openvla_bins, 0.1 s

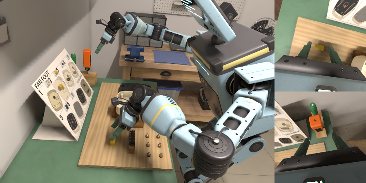R -233 -253 1221, -60 69 40, 0 -50 87, 76. L -96 161 835, -59 70 40, -1 -50 86, 58. Base. Camera 1450, 9 -86 -50

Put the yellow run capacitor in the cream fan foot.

128 128 128 128 128 128 177 127 134 132 128 128 128 135 128 128 128
